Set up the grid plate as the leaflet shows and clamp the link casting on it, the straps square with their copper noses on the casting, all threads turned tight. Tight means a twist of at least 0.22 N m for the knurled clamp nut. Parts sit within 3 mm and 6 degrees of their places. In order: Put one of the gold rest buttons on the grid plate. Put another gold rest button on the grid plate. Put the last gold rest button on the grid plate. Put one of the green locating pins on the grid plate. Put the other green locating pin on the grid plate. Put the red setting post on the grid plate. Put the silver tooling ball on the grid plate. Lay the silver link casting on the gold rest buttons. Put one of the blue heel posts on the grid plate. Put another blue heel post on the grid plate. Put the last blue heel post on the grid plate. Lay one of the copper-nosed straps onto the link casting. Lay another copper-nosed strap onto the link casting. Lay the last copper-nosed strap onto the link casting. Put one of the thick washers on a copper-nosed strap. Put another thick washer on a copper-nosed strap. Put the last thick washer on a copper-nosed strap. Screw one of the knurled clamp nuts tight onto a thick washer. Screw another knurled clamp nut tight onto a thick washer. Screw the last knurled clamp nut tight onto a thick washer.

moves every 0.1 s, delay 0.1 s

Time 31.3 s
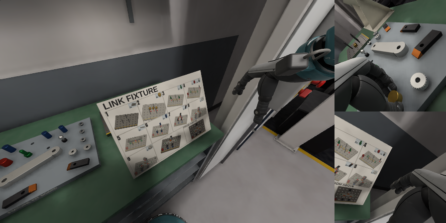C544 R555550308500600500504500600096t515488623i521606624m504606625e621525267 L332610285500600500408500461020t515471624i521435625m504437625e366546244

Lt500498500i499500500m500501500
Lt500494498i500502499m500501499
Lt501488497i500503499m500501499
L500499500i500505499m500503499
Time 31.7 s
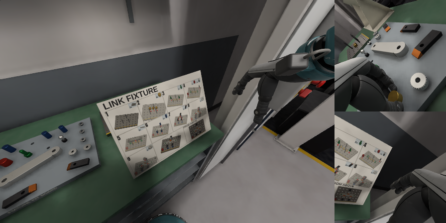C544 R555550308500600500504500600096t515488623i521606624m504606625e621525267 L332610285500600500408500461018t515470624i521436625m504438626e366546244

L501494500i499506498m501504498
L501487501i499507498m501505498
L501475502t500494499i500505499m501504499
L504467505500499499500m500503499
